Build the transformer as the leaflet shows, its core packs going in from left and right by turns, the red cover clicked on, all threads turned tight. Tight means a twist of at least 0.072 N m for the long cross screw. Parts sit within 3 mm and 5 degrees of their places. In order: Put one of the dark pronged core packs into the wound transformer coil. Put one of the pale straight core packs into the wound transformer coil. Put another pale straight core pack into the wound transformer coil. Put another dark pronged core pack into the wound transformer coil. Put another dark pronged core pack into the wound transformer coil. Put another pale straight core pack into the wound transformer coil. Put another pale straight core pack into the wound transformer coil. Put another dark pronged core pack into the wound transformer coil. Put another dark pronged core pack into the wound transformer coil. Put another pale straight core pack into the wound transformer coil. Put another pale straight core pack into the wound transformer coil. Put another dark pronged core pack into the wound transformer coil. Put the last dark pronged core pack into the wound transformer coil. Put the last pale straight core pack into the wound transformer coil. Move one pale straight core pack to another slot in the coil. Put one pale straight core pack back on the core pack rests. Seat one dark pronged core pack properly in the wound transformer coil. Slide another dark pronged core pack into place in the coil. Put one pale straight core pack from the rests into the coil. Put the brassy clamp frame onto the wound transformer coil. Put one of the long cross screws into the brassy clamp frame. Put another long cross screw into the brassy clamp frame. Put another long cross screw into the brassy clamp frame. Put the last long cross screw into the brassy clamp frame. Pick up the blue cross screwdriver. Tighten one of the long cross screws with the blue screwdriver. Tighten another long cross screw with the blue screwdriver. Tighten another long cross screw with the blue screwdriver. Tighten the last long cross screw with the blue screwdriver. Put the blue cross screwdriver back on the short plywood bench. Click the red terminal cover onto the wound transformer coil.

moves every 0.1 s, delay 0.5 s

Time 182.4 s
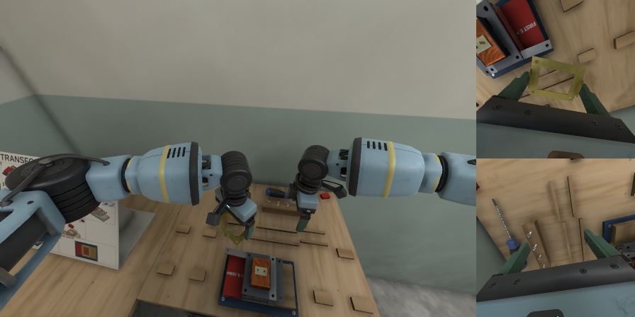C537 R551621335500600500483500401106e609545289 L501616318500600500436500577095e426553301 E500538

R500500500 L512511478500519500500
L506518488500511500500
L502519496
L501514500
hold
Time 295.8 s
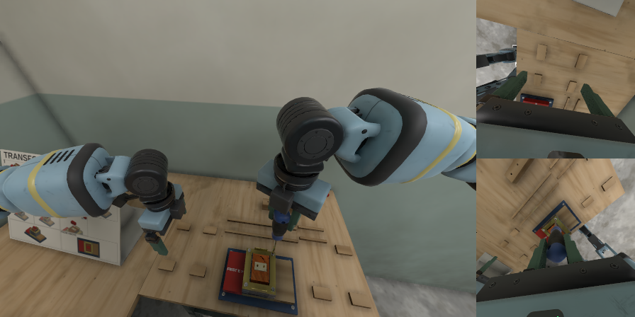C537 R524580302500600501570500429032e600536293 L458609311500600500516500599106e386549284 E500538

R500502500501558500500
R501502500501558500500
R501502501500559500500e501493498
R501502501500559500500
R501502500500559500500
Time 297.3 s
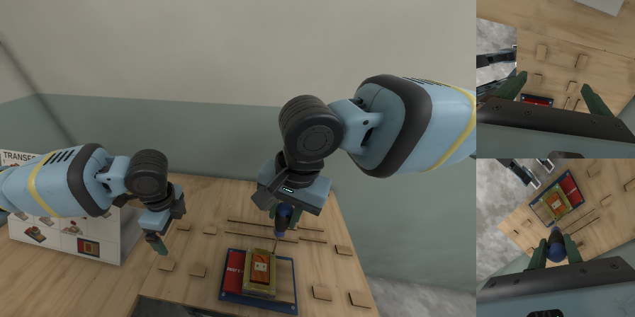C537 R525579302500600500415500553032e601523290 L458609311500600500516500599106e386549284 E500538

R499500499499443500500e499506502
R500500499499443500500
R500499499500442500500
R500500499500442500500
R500500499499442500500e501506501
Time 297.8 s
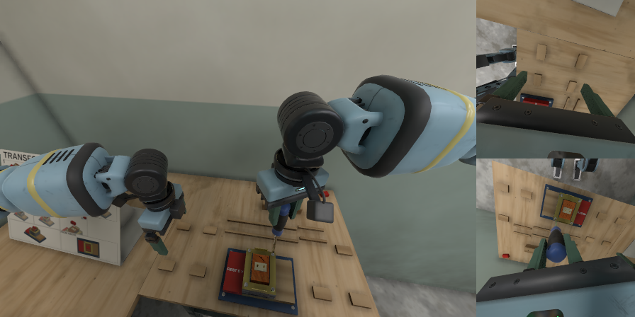C537 R524579302500600500409500458032e600528292 L458609311500600500516500599106e386549284 E500538

R500500499499443500500
R500500500500443500500
R500500499500441500500e501507501
R500500499499442501500
R501500500499443500500
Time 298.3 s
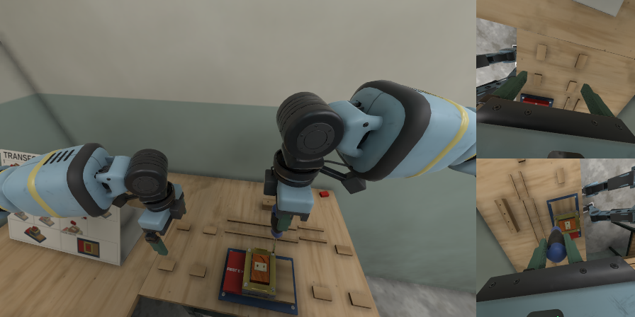C537 R524579302500600500495500400032e600533293 L458609311500600500516500599106e386549284 E500538

R502500500500443500500e499507501
R501499500500442500500
R501500500499442500500e501504500
R500500501499442500500
R500500501500443501500
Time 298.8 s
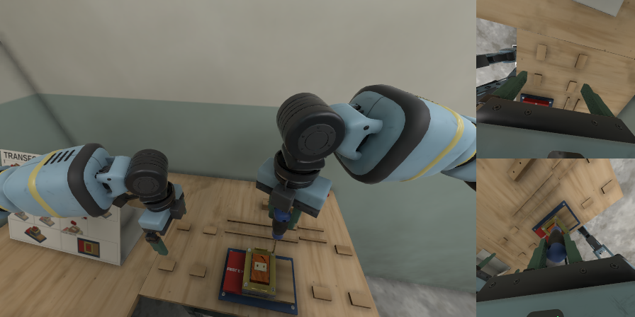C537 R524579301500600500586500449032e600536294 L458609311500600500516500599106e386549284 E500538

R500501500499447501500
R501504500500467500500
R500507500500488500500
R500505500
R500502500
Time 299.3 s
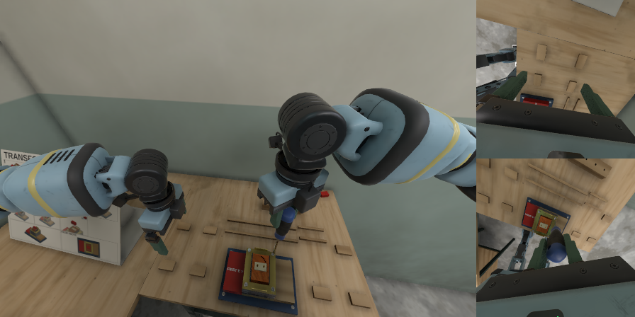C537 R525579302500600500585500553032e599540294 L458609311500600500516500599106e386549284 E500538

hold
hold
R500502500500524500500e503484498
R500502499500549500500e503478497
R500502499500559500500
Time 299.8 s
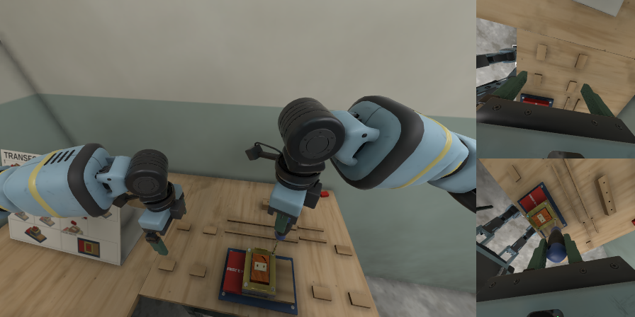C537 R525581302500600500547500588032e599543294 L458609311500600500516500599106e386549284 E500538

R499502499500559499500
R499502500500559499500e499493500
R499502499500559500500
R499502499500559500500
R499502500500559500500e499493499
R499502500500558500500
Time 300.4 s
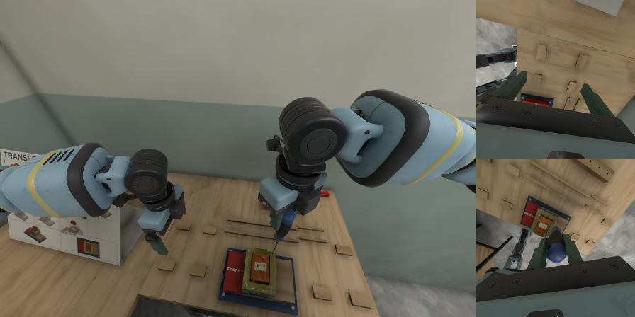C537 R525580302499600500592500539032e601537293 L458609311500600500516500599106e386549284 E500538

R499502500500559500500e501490498
R499502500500559500500
R500502501500558500500
R500502501500559500500
R500502501500559500500e501492498
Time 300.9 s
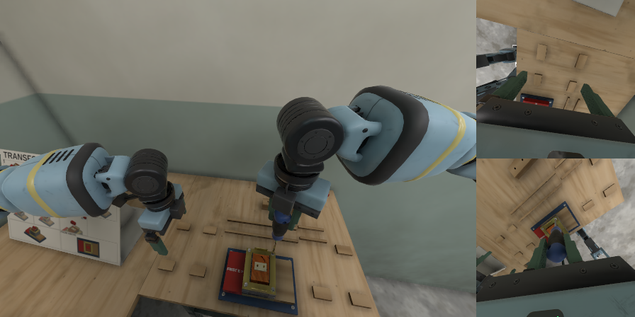C537 R524581302500600501578500437032e600534293 L458609311500600500516500599106e386549284 E500538

R500502500500559500500
R500502500500559500500
R500502501500558500500e500492498
R501502501500559500500
R501502500501559500500e500490497
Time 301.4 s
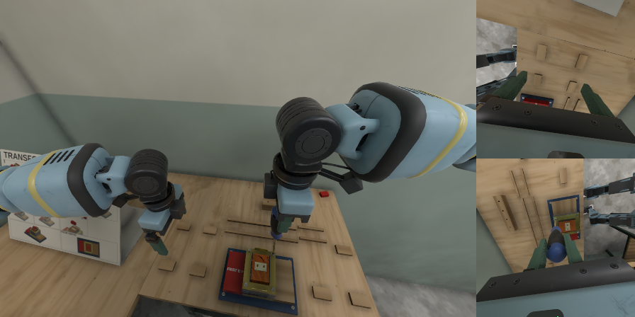C537 R524581302500600500480500402032e600530292 L458609311500600500516500599106e386549284 E500538

R501502500501559500500
R501502500501558500500e500491498
R501502500500555500500
R501498500500534500500
R500495500500509500500
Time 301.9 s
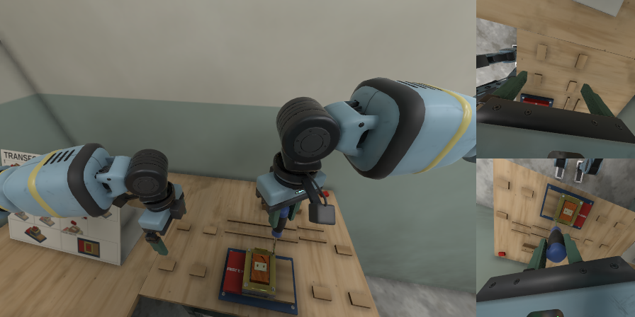C537 R524581302500600500404500474032e600525291 L458609311500600500516500599106e386549284 E500538

R500495500500478500500e498499500
R499497500500454500500e499504502
R499499500500445500500
R499499501500442500500e499508503
R499501500499442500500
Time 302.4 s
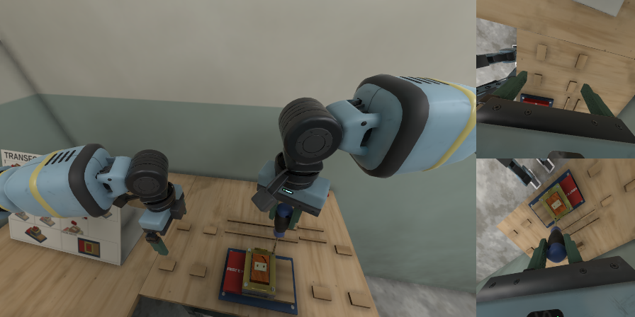C537 R525581302500600500416500554032e600521290 L458610311500600500516500599106e386550284 E500538

R499500500499443500500
R499500499499443500500e499509503
R499500499500442500500
R500500499500442500500e500508502
R500500499499443500500
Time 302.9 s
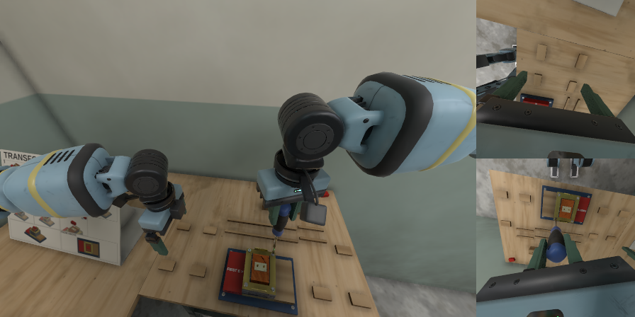C537 R524579302500600500405500468032e600523290 L458609311500600500516500599106e386549284 E500538

R500500499499443500500e500508502
R500500499500442500500
R500500499500441500500e501506501
R501499499499441500500
R501500500499442500500
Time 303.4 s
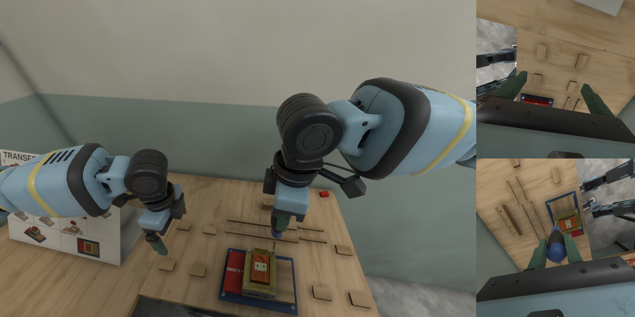C537 R524579302500600500484500401032e600529292 L458609311500600500516500599106e386549284 E500538

R501501500499443501500e500508501
R501500500500442501500
R501499500500442500500
R500499500500442500500e499505501
R500500500499442500500
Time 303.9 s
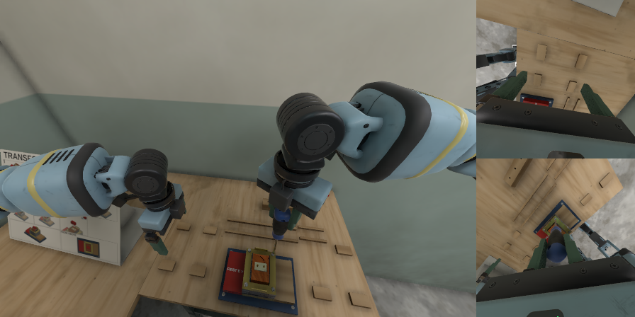C537 R524579301500600500580500440032e600533293 L458609311500600500516500599106e386549284 E500538

R501500501499442500500
R501501501499447500500e501504500
R500504500500467501500
R500507500500488501500
hold
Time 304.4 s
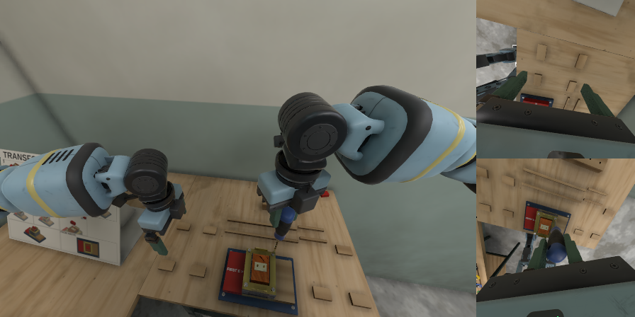C537 R525579301500600500590500544032e600537293 L458609311500600500516500599106e386549284 E500538

R500502500
hold
hold
R500502499500524499500
R499502499500548499500
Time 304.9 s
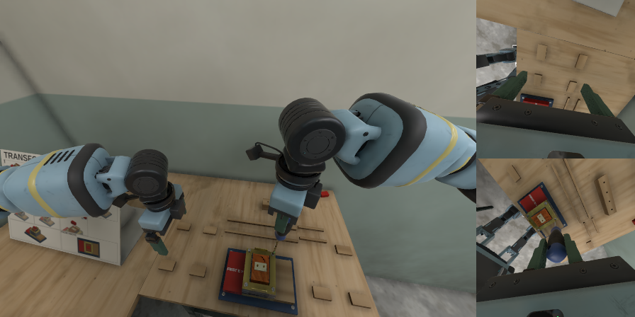C537 R525581302499600500547500588032e600540294 L458609311500600500516500599106e386549284 E500538

R500502499500558500500
R500502499500559500500e501493499
R499502499500559500500
R499502500500559499500
R499502500500559499500e498493500
R499502500500558500500
R500502500500559500500
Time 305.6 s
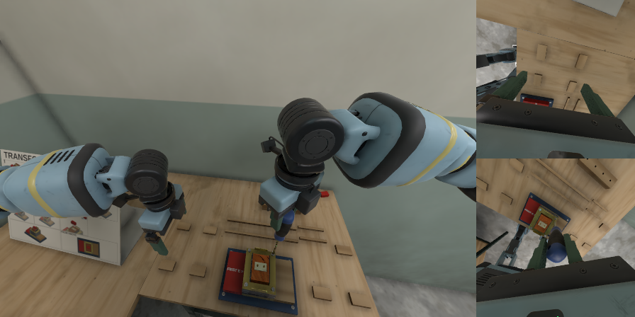C537 R525581302500600500587500549032e600539294 L458609311500600500516500599106e386549284 E500538

R500502500500559500500e499494499
R499502500500559500500
R499502500500559500500e501491498
R500502500500559500500
R500502501500559500500
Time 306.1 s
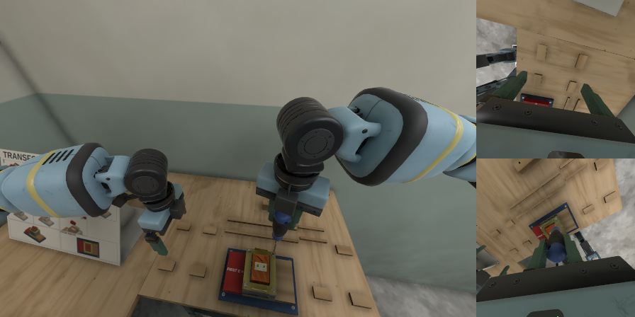C537 R524580301500600500584500445032e600535293 L458609311500600500516500599106e386549284 E500538

R500502501500558500500e500494499
R500502501500558500500
R500502500500558500500e501492498
R501502500501558500500
R501502500501558500500
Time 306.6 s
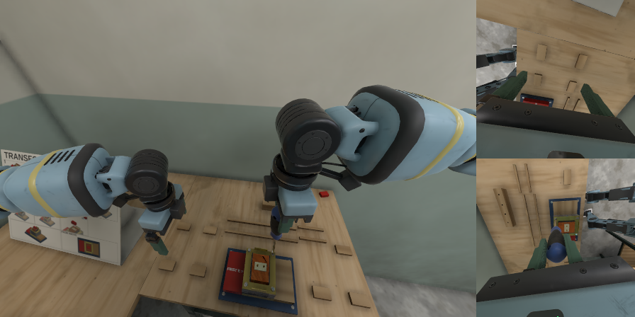C537 R524581302500600501489501401032e600531293 L458609312500600500516500599106e386549284 E500538

R501502501500559500500e500490497
R501502501500559500500
R501502500501555500500
R501498500501535500500
R500495500500508500500
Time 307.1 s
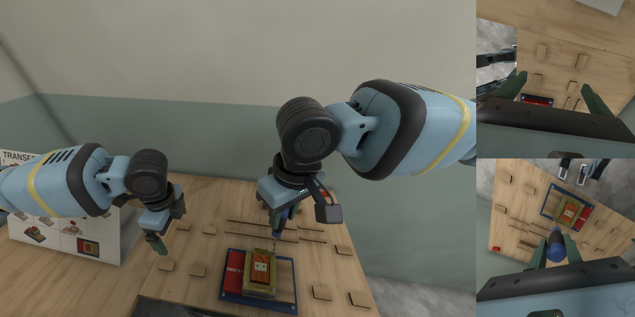C537 R524580302500600500407500462032e600527292 L458609311500600500516500599106e386549284 E500538

R500494501500478500500
R499497500500454500500e499505502
R499500500500444500500
R499500500499442500500e498508503
R499499500499442500500
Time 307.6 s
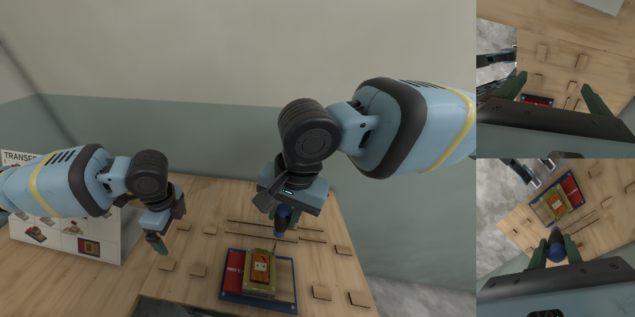C537 R525581302500600500416500553032e601523290 L458610311500600500516500599106e386550284 E500538

R499500499499443500500
R500501499500443500500e500508502
R499500499500442500500
R500499499500442500500
R500500499499442500500e501506501
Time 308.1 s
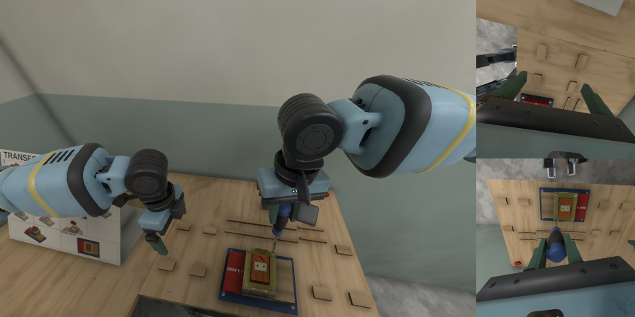C537 R524579302500600500402500479032e600526291 L458609311500600500516500599106e386549284 E500538

R500500500499442500500
R500500500499443500500
R500500499499443500500
R500500499500442501500e500507501
R501500499500442501500
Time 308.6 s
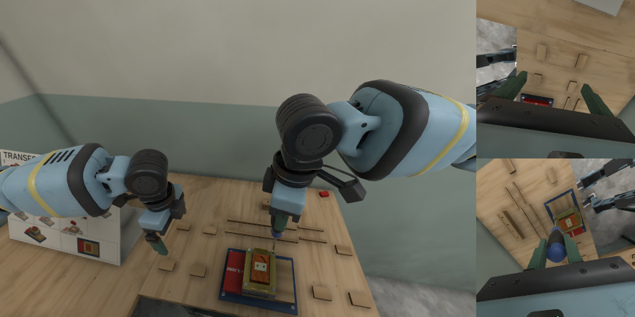C537 R524579302500600500473500404032e600531293 L458609311500600500516500599106e386549284 E500538

R501500500500442500500e502504500
R501499500500443500500
R501500500499442500500
R501501500499442500500
R500500500500442500500e499506501
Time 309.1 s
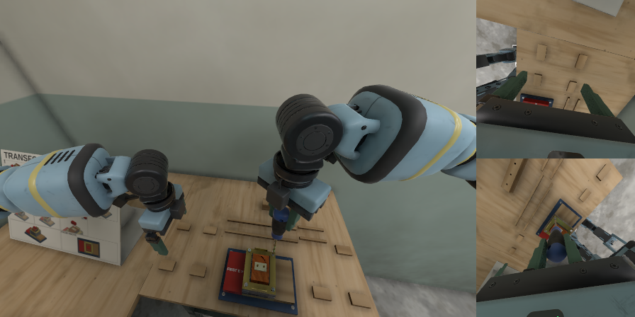C537 R524579301500600500573500431032e600535293 L458609311500600500516500599106e386549284 E500538

R500499500500442500500
R500500501499446500500
R501505501499466500500
R501507500
R500505500
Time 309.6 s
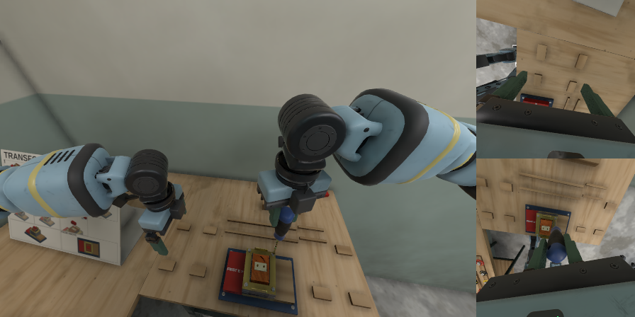C537 R525580302500600500594500533032e600539294 L458609311500600500516500599106e386549284 E500538

R500502500500500500500
hold
hold
R500502500500524500500e502494499
R500502499500549500500
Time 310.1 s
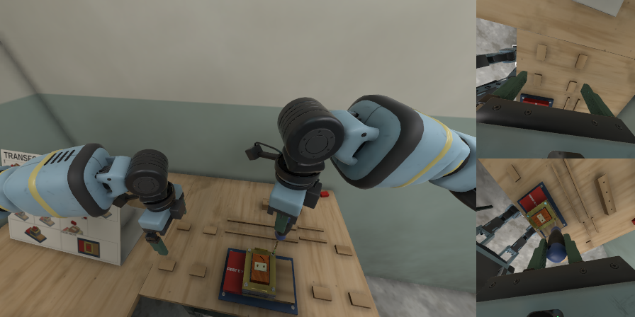C537 R525581302500600500547500588032e600543294 L458609311500600500516500599106e386549284 E500538

R500502499501558500500
R499502499500558499500
R499502500500559499500e500493500
R499502500500558500500
R499502500500559500500
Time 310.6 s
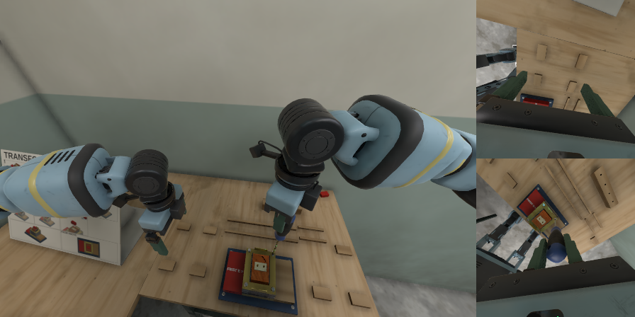C537 R525581302500600500567500574032e600542294 L458609311500600500516500599106e386549284 E500538

R499502500500559500500
R499502500500558500500e500492499
R499502500500559500500
R499502500500559500500
R499502500500559500500
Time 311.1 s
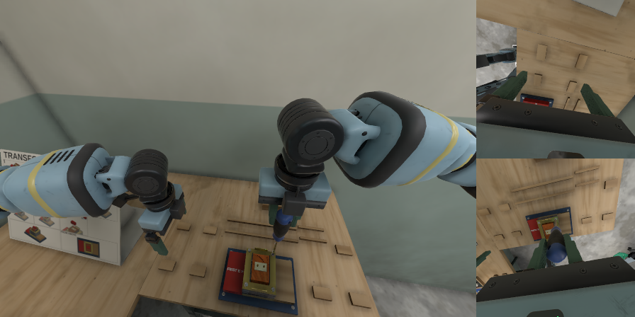C537 R525581302500600500597500475032e600538294 L458609311500600500516500599106e386549284 E500538

R500502501500559500500e502492498
R500502501500559500500
R500502500500559500500
R500502500500559500500e502492498
R500502500500559500500
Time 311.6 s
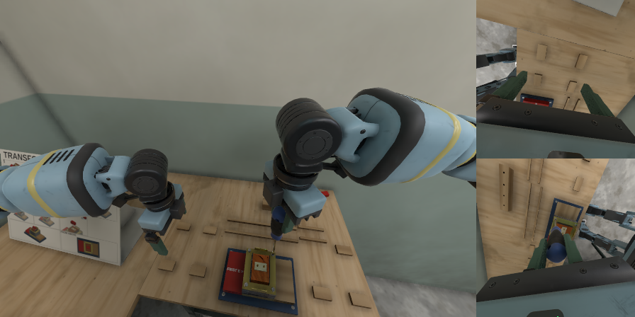C537 R524581302500600500523500403032e600535293 L458609311500600500516500599106e386549284 E500538

R500502501500559500500
R501502500500560500500
R501502500501559500500e502491497
R501502500501558500500
R501502500500554500500
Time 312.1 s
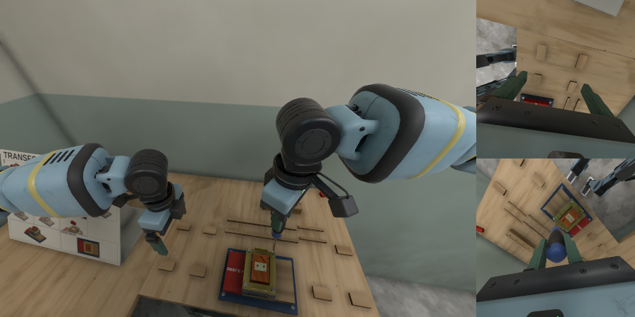C537 R524581302500600500425500434032e600531292 L458609311500600500516500599106e386549284 E500538

R500498500500535500500
R500495500500509500500
R500495500500479500500e499499500
R499497500500455500500e499502501
R499499500500444500500
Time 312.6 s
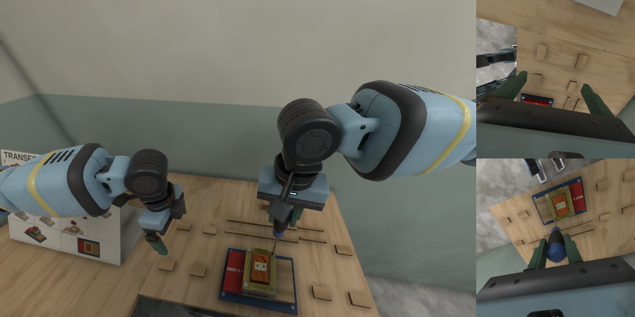C537 R525581302500600500407500536032e601527291 L458609311500600500516500599106e386549284 E500538

R499500500499443500500
R499500500499442500500e498509503
R499500500500443500500
R499500500500442500500e499507502
R500500499499442500500
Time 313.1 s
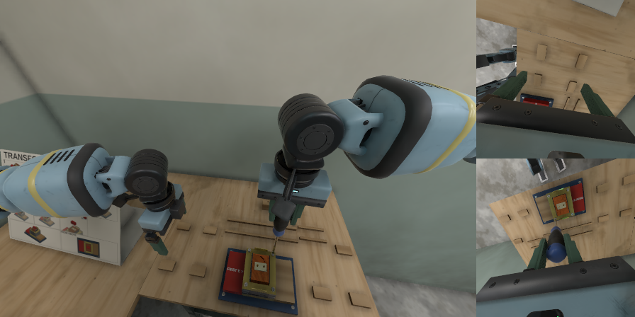C537 R525579302500600500401500512032e600526291 L458609311500600500516500599106e386549284 E500538

R500500499499442500500
R500500499500443500500e501506501
R500500499500442500500
R500500499499443500500
R500500499499442500500e501507501
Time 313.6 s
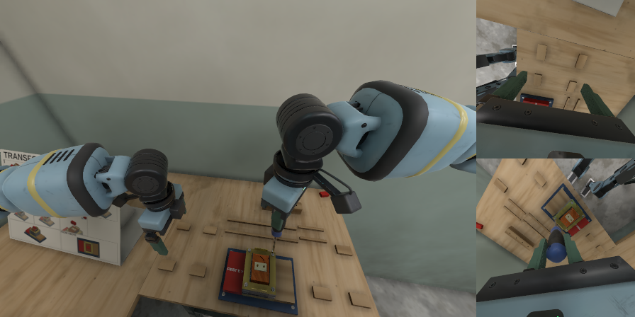C537 R524579302500600500444500417032e600531293 L458609311500600500516500599106e386549284 E500538

R500500500500442501500
R501500500500442500500
R501500499499442500500e500506501
R500499500499442500500
R501500500500442500500
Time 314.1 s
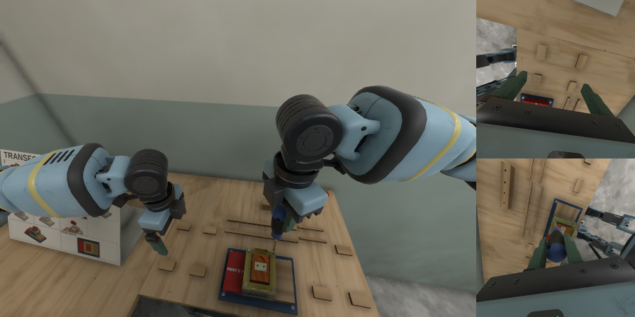C537 R524580302500600500547500412032e600536294 L458609311500600500516500599106e386549284 E500538

R501500500500442501500e500506500
R501500500499442501500
R501500501499443500500
R500501501500446500500e498504501
R500504500500466500500
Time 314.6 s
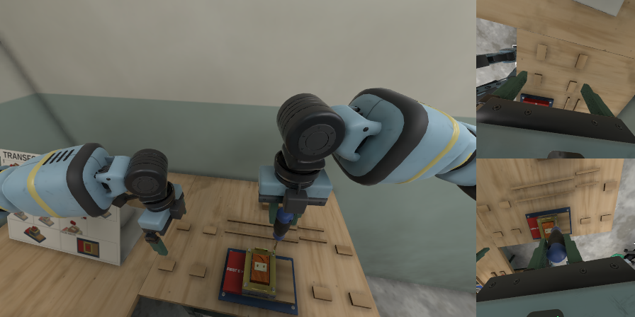C537 R525579301500600500600500501032e599539294 L458609311500600500516500599106e386549284 E500538

R500507500
R500505500
R501502500500500500500
hold
R500502500
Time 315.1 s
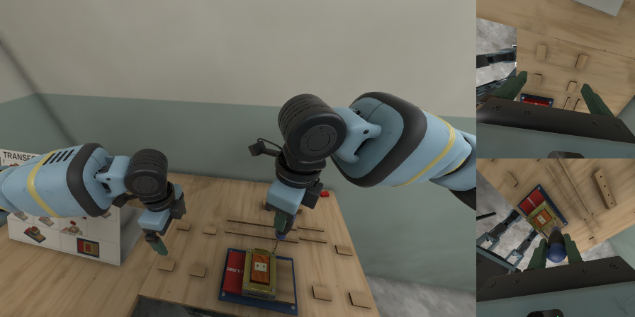C537 R525580301500600500551500586032e599542294 L458609311500600500516500599106e386549283 E500538

R500502500500504500500e501496499
R500502500500525500500e502486498
R500502499500547500500e504484497
R499502499500557499500
R499502499500558499500
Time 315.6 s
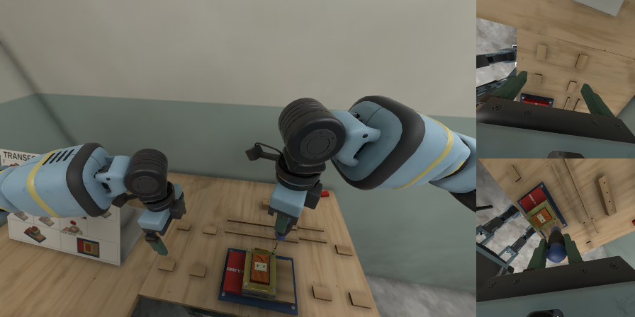C537 R525581302500600500547500588032e600543294 L458609311500600500516500599106e386549284 E500538

R499502500500557500500e501493499
R500502500500558500500
R499502500500558500500
R499502500500559500500
R499502500500559500500e500492499
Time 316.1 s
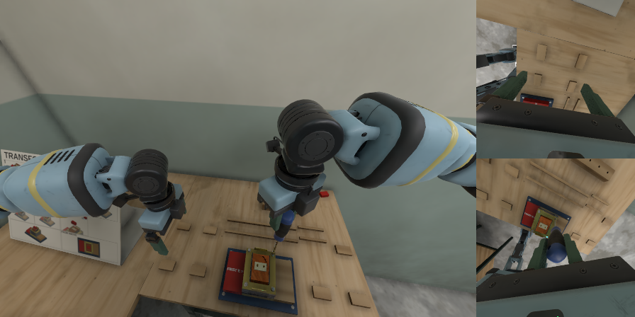C537 R525581302500600500592500539032e600538294 L458609311500600500516500599106e386549284 E500538

R499502500500558500500
R499502500500558500500
R499502500500558500500e499494499
R500502501500558500500
R500502501500558500500e500491498
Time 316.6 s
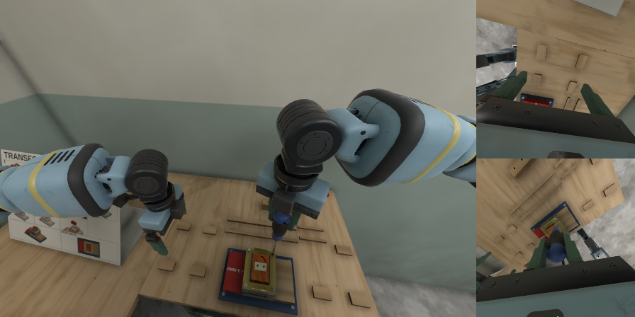C537 R524581302500600500577500436032e600535293 L458609311500600500516500599106e386549284 E500538

R500502501500559500500
R500502500500558500500
R500502500501558500500e499491498
R501502500500558500500
R501502501500559500500
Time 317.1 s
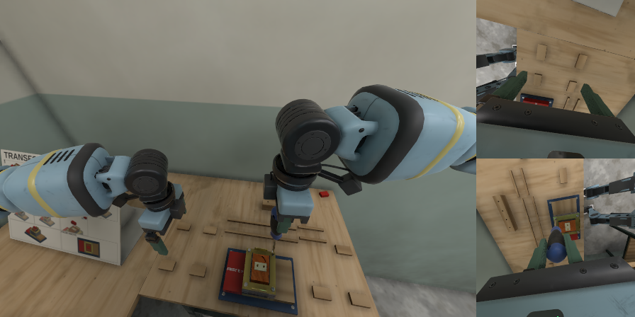C537 R524581302500600500479500402032e600531293 L458609311500600500516500599106e386549284 E500538

R501502500500558500500e499493498
R501502500501559500500
R501502500501554500500e500491498
R500498500500534500500
R500495500500508500500
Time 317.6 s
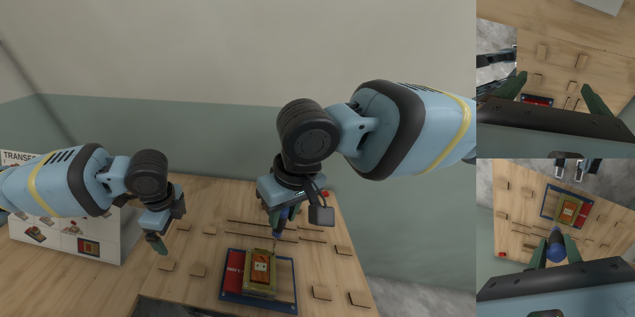C537 R525581302500600500404500473032e600526291 L458609311500600500516500599106e386549284 E500538

R500494500500478500500
R499497500500455500500e499505502
R499500500499444500500
R499500500499442500500
R499500500500443500500e499509503
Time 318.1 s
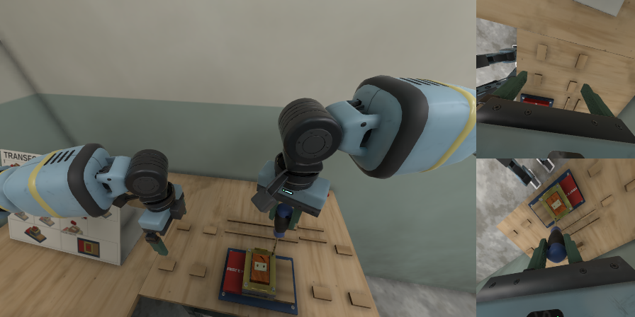C537 R525581302500600500416500554032e600522290 L458609311500600500516500599106e386549284 E500538

R499500500500442500500
R499500499499442500500e499506502
R500500499499442500500
R500500500500442500500
R500501499500443500500e500508502
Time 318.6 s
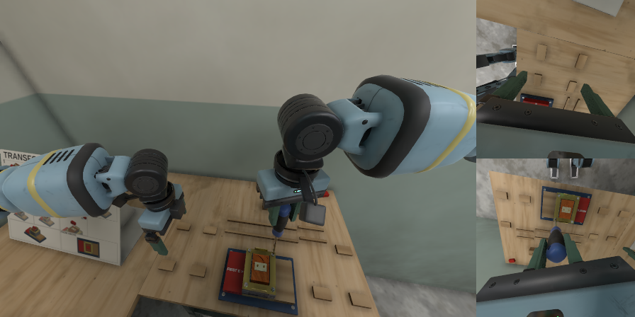C537 R524579302500600500405500469032e600525291 L458609311500600500516500599106e386549284 E500538

R500499499499443500500
R500499499499442500500
R500500499499441501500e500507501
R500501499500443500500
R501500500500443500500
